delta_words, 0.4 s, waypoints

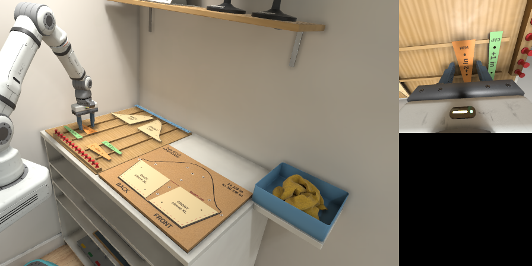R -506 627 1194, 0 100 -1, -66 0 -75, 51. Base. Camera 665, 5 45 89, 99 -10 0

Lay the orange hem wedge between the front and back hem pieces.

R left 1 down 8 near 1 B500500500
